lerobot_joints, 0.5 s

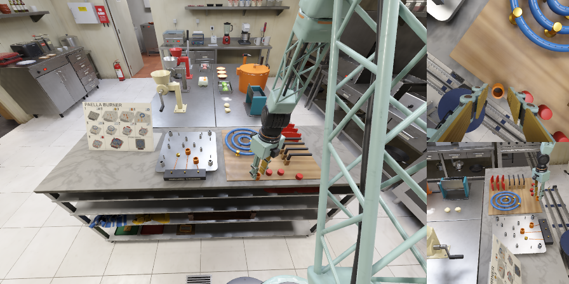R joints 4 32 134 0 14 -34, 566 -38 59, -1 0 -100, 50 -86 0, 48. Torso joints 169. Camera 65 208 726, 74 -2 -67, -3 -100 0
{"j1.pos": 4.0, "j2.pos": 32.1, "j3.pos": 134.1, "j4.pos": -0.5, "j5.pos": 14.1, "j6.pos": -33.8, "grip.pos": 28, "t1.pos": 169.0}

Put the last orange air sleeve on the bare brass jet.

{"j1.pos": 4.0, "j2.pos": 33.4, "j3.pos": 134.7, "j4.pos": -0.5, "j5.pos": 11.7, "j6.pos": -33.8, "grip.pos": 28, "t1.pos": 169.0}
